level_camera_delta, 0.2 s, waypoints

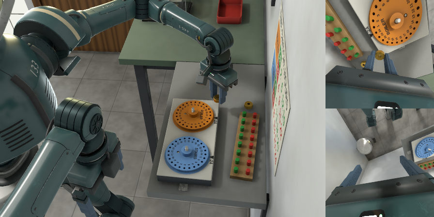R -176 638 403, 0 100 0, 36 0 93, 110. L 95 814 820, 0 100 0, -62 0 78, 26. Base. Camera 885, -7 72 69, 100 9 0

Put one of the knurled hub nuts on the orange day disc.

R500500500 L467484483500451500489 B500500500
